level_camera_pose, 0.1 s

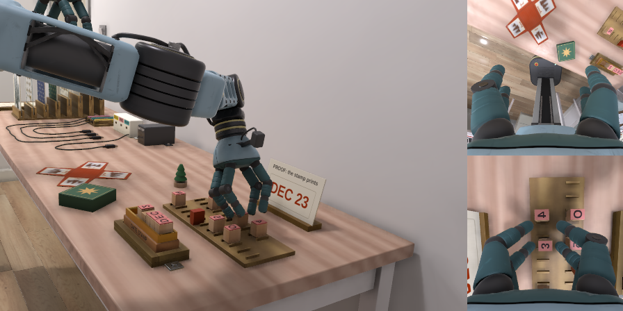R 40 297 808, 24 90 -36, -83 0 -55, 32, tips 19 -24 131, 19 24 131, -19 24 131, -19 -24 131. L -359 20 1000, 0 100 0, 85 0 -53, 112, tips 19 66 131, 19 -66 131, -19 -66 131, -19 66 131. Camera 348, 1 24 97, 100 -6 0
R510574452524590464417500445032t500500500i500500500m500500500r500500500 L410505500500600500585500447112t500500500i500500500m500500500r500500500

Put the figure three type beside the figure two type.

R510576452524590464417500445023t500505500i500495500m500496501r500505500
